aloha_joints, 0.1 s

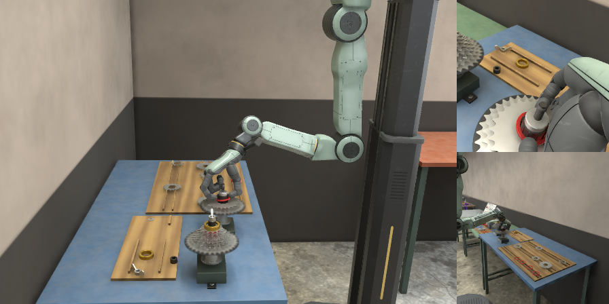R joints -10 -13 120 27 -74 -7, 432 192 119, -15 34 -93, 91 41 0, 23, tips 22 27 129, 22 84 130, 8 54 77, -14 51 69. Torso joints 752. Base. Camera 298 1452 678, 9 -95 -30, -99 -10 2
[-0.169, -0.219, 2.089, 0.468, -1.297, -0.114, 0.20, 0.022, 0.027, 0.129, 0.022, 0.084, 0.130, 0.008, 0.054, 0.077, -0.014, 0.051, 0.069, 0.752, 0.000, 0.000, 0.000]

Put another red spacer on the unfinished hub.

[-0.170, -0.224, 2.075, 0.467, -1.278, -0.121, 0.06, 0.022, 0.031, 0.128, 0.023, 0.081, 0.129, 0.008, 0.054, 0.077, -0.014, 0.051, 0.069, 0.752, 0.000, 0.000, 0.000]
